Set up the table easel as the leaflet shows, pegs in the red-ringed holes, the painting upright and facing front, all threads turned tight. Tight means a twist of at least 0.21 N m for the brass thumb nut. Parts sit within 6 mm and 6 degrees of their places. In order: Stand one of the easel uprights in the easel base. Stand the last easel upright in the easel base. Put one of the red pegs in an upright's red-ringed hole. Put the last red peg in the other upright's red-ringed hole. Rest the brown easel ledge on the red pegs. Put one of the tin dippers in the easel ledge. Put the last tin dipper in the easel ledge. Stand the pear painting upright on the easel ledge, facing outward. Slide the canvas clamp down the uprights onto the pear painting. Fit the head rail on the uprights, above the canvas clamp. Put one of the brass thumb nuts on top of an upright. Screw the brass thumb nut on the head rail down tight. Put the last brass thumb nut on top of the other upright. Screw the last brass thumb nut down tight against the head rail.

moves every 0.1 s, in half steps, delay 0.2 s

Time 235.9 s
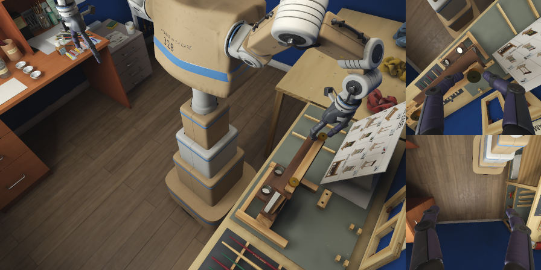C552 R388641461500600500573500432126t500426646i500574647e386572516 L585677382490599507588505547037t500527646i500474647e545575381

L500498504511380491500
L500496504511386491500
L500496504508426495500
hold
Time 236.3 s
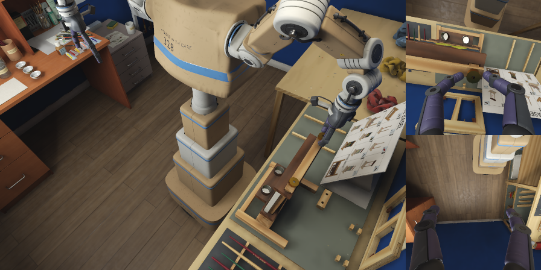C552 R388641461500600500573500432126t500426646i500574647e386572516 L585677382491599507533496594037t500527646i500474647e546573384

L500498502500494500500
hold
hold
L500496504498528502500t500496500i500505500
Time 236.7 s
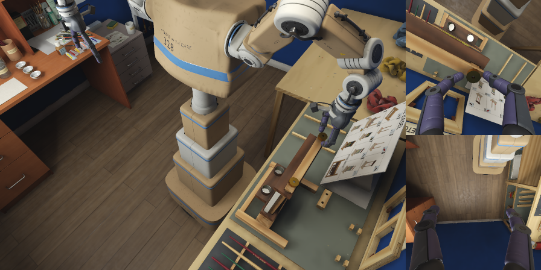C552 R388641461500600500573500432126t500426646i500574647e386572516 L585677382490599507511494599037t500527646i500474647e547572385

L502496504496550502500
L502498502496540502500t500496500i500505500
Lt500496500i500505500
Lt500499500i500503499
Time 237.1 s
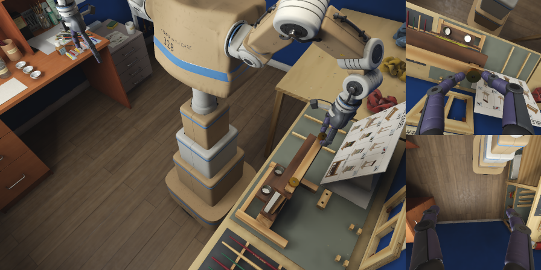C552 R388641461500600500573500432126t500426646i500574647e386572516 L585677382491599508534496594029t500523646i500478647e546573383

L500496504498508500500t500495498i500508497
L500496504494546505500t500490496i500515494
L498496504491588507500t500488495i500518493
L498496504489612509500t500489496e493506491
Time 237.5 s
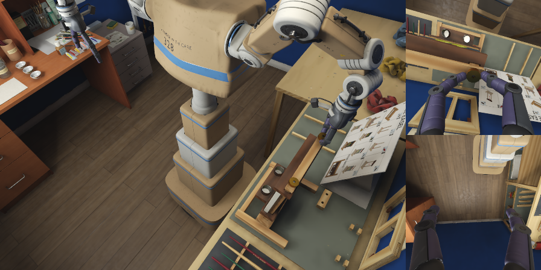C552 R388641461500600500573500432126t500426646i500574647e386572516 L585677382490599507539497592025t500521645i500480646e546573383

L500496504489616507500t500489497i500517494
L501496506489618507500
L501496506489616509500
L501496506489618509500i500518493
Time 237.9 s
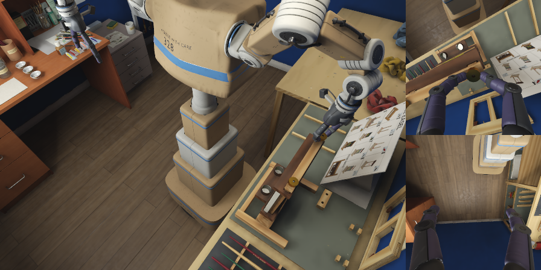C552 R388641461500600500573500432126t500426646i500574647e386572516 L585677382491599507595507529021t500519645i500481646e545575381

L501496506489616509500
L501496506489616509500e495508492
L501496506489614509500
L501496508487618509500
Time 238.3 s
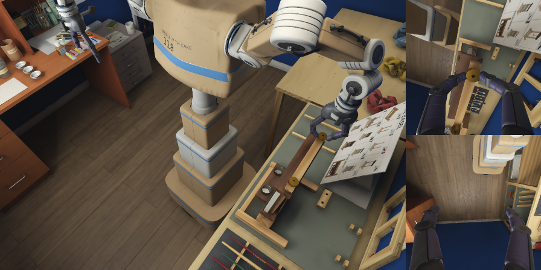C552 R388641461500600500573500432126t500426646i500574647e386572516 L585677382490599508585513449021t500519645i500481646e544578378

L503498506487618507500
L503498506489616507500
L503496506489616509500
L501496506489616509500e497508492
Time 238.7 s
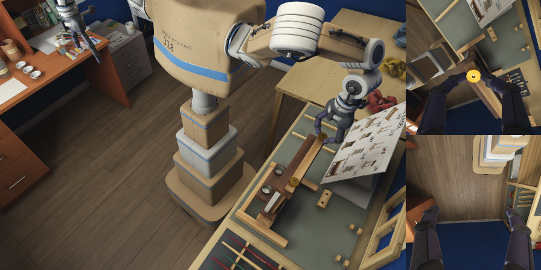C552 R388641461500600500573500432126t500426646i500574647e386572516 L585677382490599507518509402021t500519645i500482646e543580376

L500498504489618509500
L500498504489616507500
L500498504489614509500
L500498504487616509500
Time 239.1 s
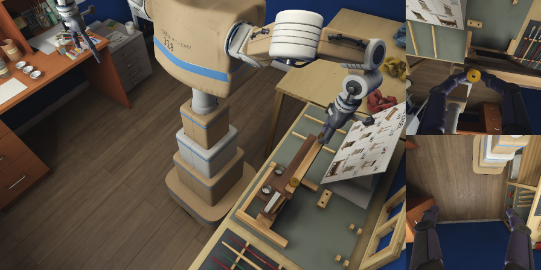C552 R388641461500600500573500432126t500426646i500574647e386572516 L585677382490599508448502414021t500520646i500482646e543582375

L500498504487618509500
L500496502489618509500e495508494
L498496502489618509500
L498498502489616509500
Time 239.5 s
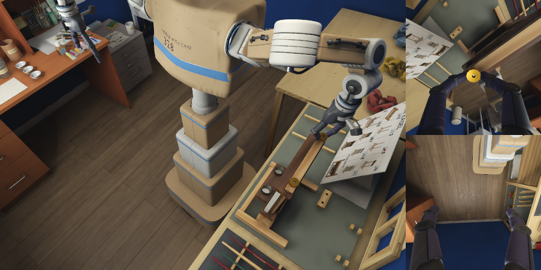C552 R388641461500600500573500432126t500426646i500574647e386572516 L585677383490599507402492480021t500519645i500482646e543584372

L500498504489610507500
L500496504492570505500
hold
hold
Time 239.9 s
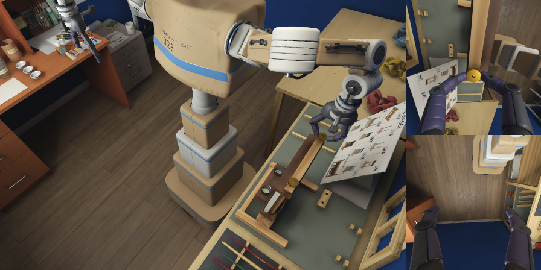C552 R388641461500600500573500432126t500426646i500574647e386572516 L585677382490599507419488557021t500519645i500482646e542587371

L500498504500500500500
Lt500492497i500512496
Lt500497499i500504499
L500496502500498500500t500501500i500499500
L500496502500492500500t500503500i500497500
L498498502502480498500t500505500i500496500
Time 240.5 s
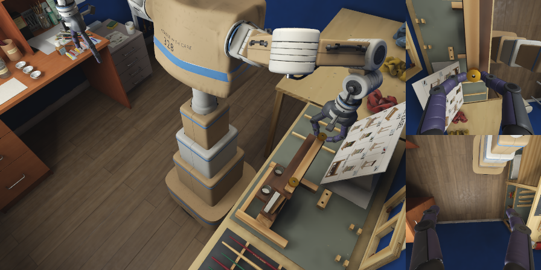C552 R388641461500600500573500432126t500426646i500574647e386572516 L585677383490599508420487559022t500520645i500481646e542587371

L498498502506442495500t500506500i500494500
L498496502509404493500
L500496502511384491500e501482512
L500498504511382491500
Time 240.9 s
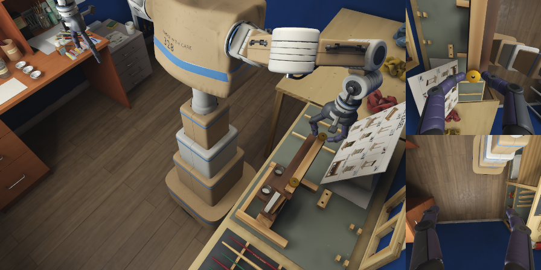C552 R388641461500600500573500432126t500426646i500574647e386572516 L585677382490599508407488534033t500526646i500476646e542586371

L500498504511382491500
L500496504511378491500
L498496502511378491500
L498496502511378491500
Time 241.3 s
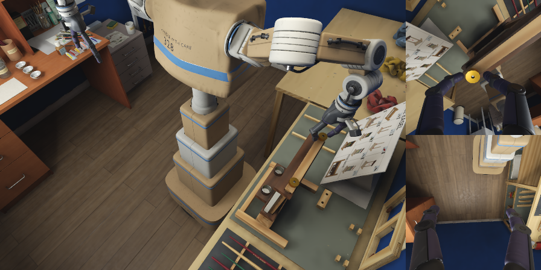C552 R388641461500600500573500432126t500426646i500574647e386572516 L585677382490599508408493462037t500527646i500474646e543584373

L500498504513380491500
L500498504513380491500e499486512
L500498504511380491500
L498496504511380491500
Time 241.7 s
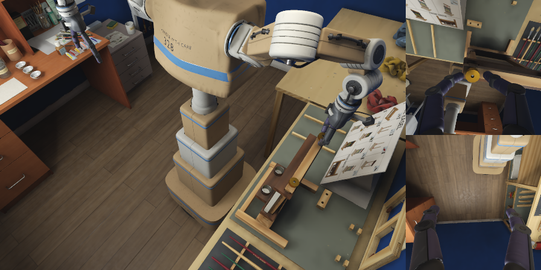C552 R388641461500600500573500432126t500426646i500574647e386572516 L585677382490599507469504405037t500527646i500474646e543582375

L500496504511380491500
L500496502513380491500
L500496502513380491500
L498496502511378491500e503484514
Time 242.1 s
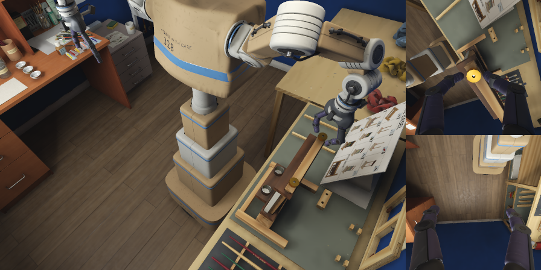C552 R388641461500600500573500432126t500426646i500574647e386572516 L585677382490599507560512421037t500527646i500474646e544578378

L498498502511380491500
L500498504511382491500
L500498504511380491500
L500496502511376491500
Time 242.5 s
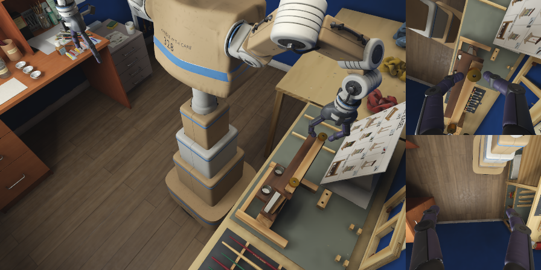C552 R388641461500600500573500432126t500426646i500574647e386572516 L585677382490599507599510494037t500527646i500474646e544576380

L500496502511380493500e506488516
L500496504511378493500
L500498504513378491500
L500498504511386491500
